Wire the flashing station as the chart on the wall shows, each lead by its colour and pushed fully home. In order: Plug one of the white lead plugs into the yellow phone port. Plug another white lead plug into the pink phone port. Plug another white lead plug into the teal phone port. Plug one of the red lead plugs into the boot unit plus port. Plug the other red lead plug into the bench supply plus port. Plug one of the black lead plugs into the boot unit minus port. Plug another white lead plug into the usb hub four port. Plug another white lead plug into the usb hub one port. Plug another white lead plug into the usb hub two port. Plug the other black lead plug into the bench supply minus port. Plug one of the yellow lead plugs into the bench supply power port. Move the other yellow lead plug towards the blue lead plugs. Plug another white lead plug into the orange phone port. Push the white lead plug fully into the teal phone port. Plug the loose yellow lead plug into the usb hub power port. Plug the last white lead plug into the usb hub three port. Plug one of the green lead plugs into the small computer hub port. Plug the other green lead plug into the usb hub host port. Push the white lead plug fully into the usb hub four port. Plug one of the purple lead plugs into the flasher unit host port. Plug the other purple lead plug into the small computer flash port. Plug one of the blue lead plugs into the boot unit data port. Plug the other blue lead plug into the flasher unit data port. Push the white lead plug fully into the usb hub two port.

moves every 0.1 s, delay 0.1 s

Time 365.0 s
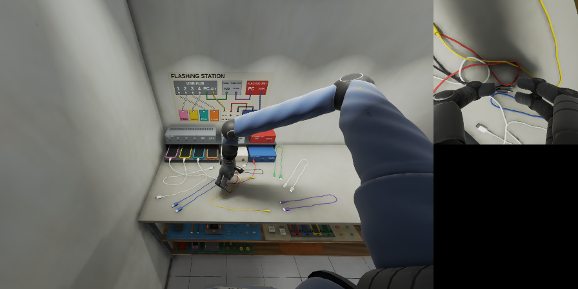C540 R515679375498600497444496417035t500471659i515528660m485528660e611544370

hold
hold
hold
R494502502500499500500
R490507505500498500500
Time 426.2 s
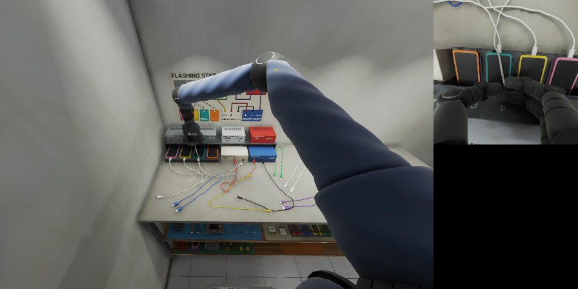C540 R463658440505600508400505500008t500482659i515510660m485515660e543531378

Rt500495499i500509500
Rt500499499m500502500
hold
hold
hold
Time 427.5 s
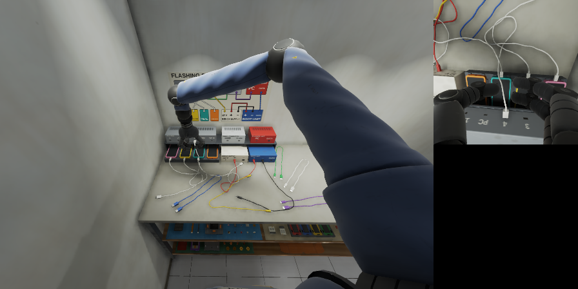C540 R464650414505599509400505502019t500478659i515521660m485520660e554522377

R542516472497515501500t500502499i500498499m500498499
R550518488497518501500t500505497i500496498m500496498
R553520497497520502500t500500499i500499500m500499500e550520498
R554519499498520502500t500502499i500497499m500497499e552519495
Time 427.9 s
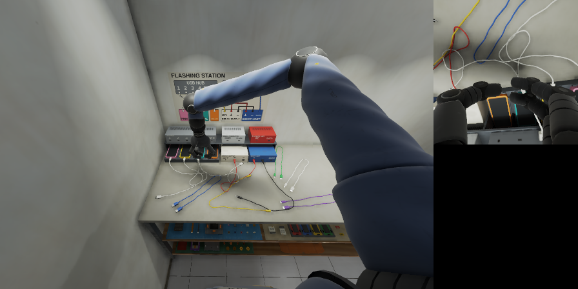C540 R483657405505600505403503526012t500483657i515517659m485517659e572527378

R553519499498520502500t500498502i500501501m500501501e554518492
R552519499498519502500i500501501m500501501e551519490
R549521500499518502500e547520489
R545522500499517502500e541521489
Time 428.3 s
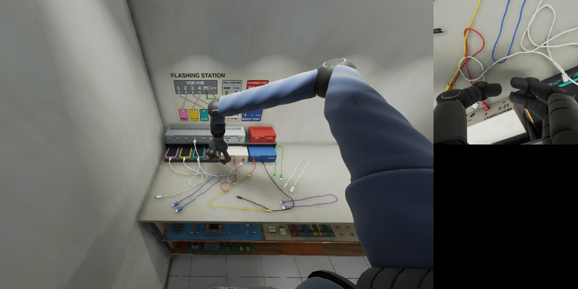C540 R506666405502600501415501553013t500481658i515518660m485517659e595534374

R536522499500514501500e533518490
R528521499500510501500
R520516499500507501500
R513510500500505500500
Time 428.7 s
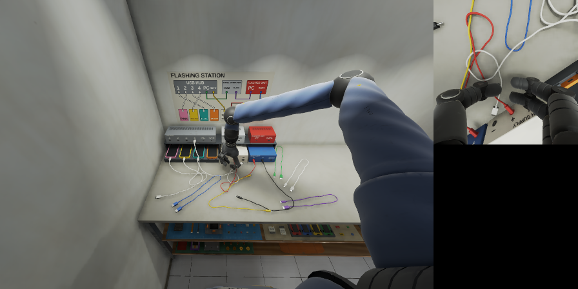C540 R521676405500600500427500568014t500481658i515518660m485518660e610542370

R506506499500503500500
hold
hold
hold
R501504500500496500500
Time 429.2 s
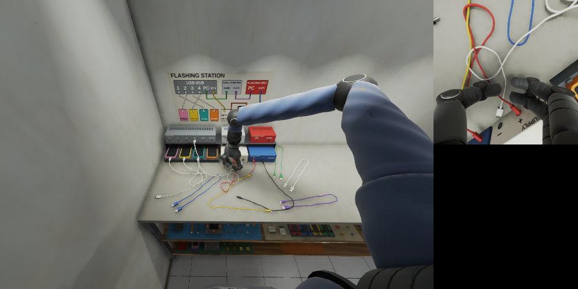C540 R524678405499600500430500571014t500481658i515518660m485518660e614544369

R502511501500493500500
R502516501500493500500
R501516501501495500500
R500513500501497500500
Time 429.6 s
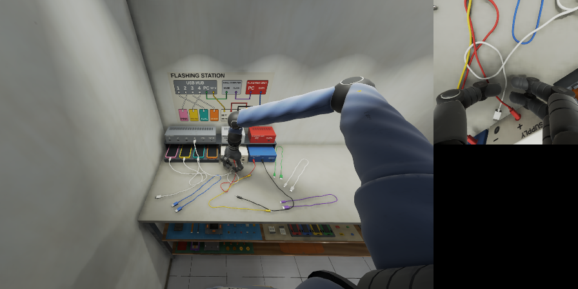C540 R525683406499600500424500565014t500481658i515518660m485518660e613547369

R499509499e495505502
R499504499
hold
Rt500499500
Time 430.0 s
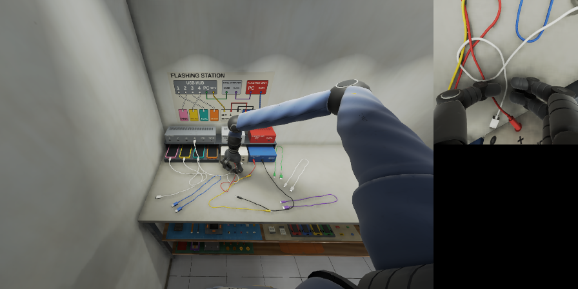C540 R525688406499600500422499563014t500481658i515518660m485518660e612549370

Rt500504500i500496500m500496500
Rt500505500i500495500
Rm500495500
Rt500504500i500495500m500495500
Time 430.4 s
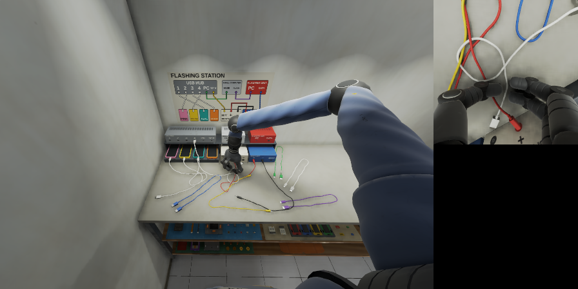C540 R525688406499600500423499563008t500484658i515515660m485515660e612549370

Rt500503500i500495500m500495500
Rt500503500i500495500m500495500
Rt500504500i500495500m500495500
Rt500504500i500495500m500495500
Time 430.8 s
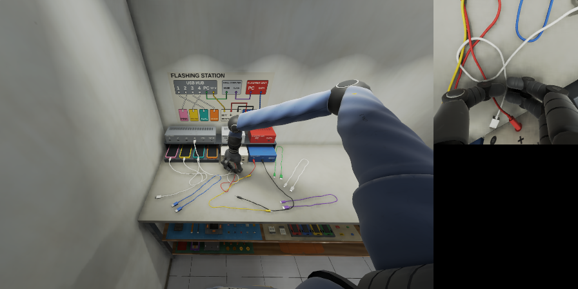C540 R525688406499600500423499563000t500488658i515510660m485509660e612549370

Rt500504500i500495500m500495500
Rt500504500i500496500m500496500
Rt500505500
Rt500501499i500498499m500498499
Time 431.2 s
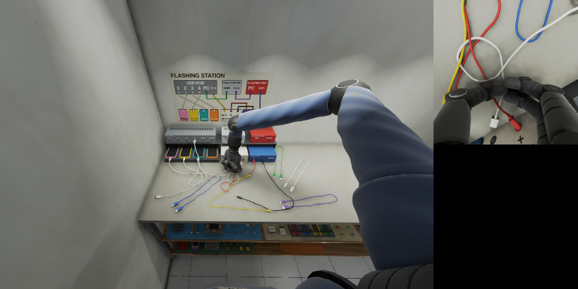C540 R525688406499600500423499563000t500491659i515505661m485505661e612549370

Rt500503497i500496498m500496498
Rt500503497
hold
hold
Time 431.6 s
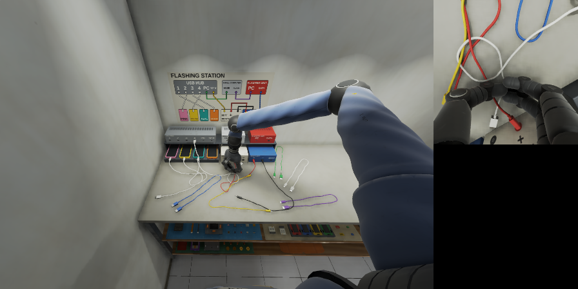C540 R525688406499600500423499563000t500492659i515503660m485504660e612549370

R499500498
R493500497500501500500
R485499494500503500500
R476500491500504499500
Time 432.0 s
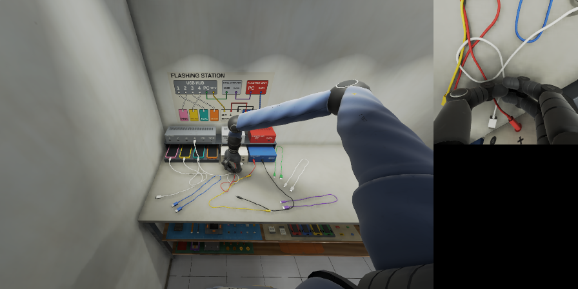C540 R524688406499600500423499564000t500493658i515503660m485503660e612549370

R470500489500504499500
R467500487500505500500
R468500487500506500500
R469500488500505500500
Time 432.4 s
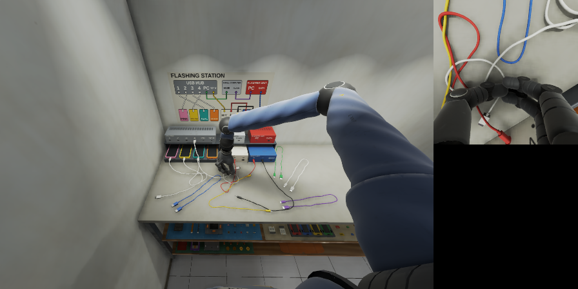C540 R513688402500600500427500569000t500493658i515503659m485503660e604551373

R471500489500504500500
R477500491500503500500
R484500493500503500500
R491500496
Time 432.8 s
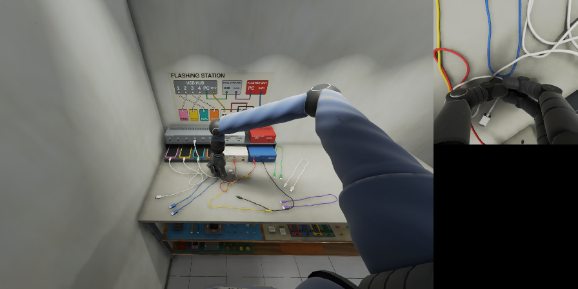C540 R501688398500600500432500573000t500493658i515503659m485503660e595554376

hold
hold
hold
hold
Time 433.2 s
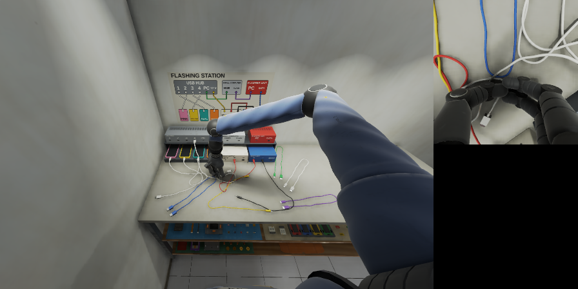C540 R499688397500600500433500574000t500493658i515503659m485503660e593555376

R499499499t500501499i500500499m500500499
R499499499500501500500t500494500i500508500m500508500
R504499501500505500500t500487501i500516501m500516500
R511499502500510500500t500484503i500516501m500516501
R516499503500514500500t500487502i500512501m500512501
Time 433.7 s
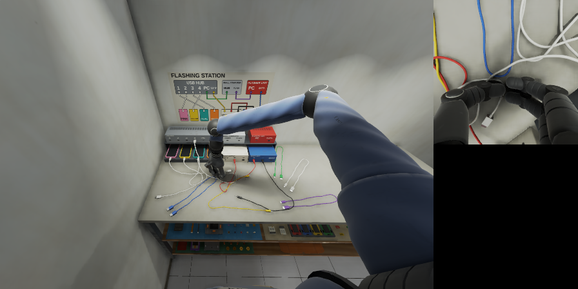C540 R501688397500600500437500578005t500485658i515513660m485513660e594555376

R517499503500515500500t500490501
R518500504500514500500t500492501
R519500504501511500500e516503495
R517500504501506500500e514499495
